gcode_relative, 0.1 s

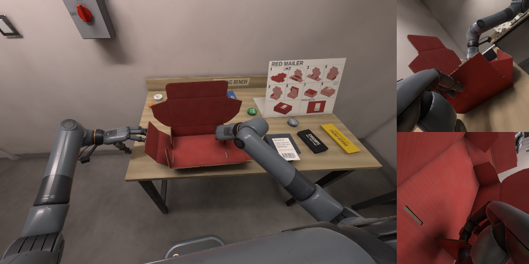R 555 -213 40, 54 -21 -81, 26 96 -8, 0, tips 18 32 106, 24 47 106, 6 45 63, -14 43 57. L 548 181 73, 7 -53 -85, -11 84 -53, 96, tips 17 13 122, 29 -105 124, 6 -107 125, -18 -107 121. Base. Head -10 50. Camera 123 -13 619, 64 -11 -76, -17 -98 0

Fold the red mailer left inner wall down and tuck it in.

T2 G91 G1 X-5.0 Y-10.6 Z1.1 A-2.0 B0.2 C1.8 S96.0
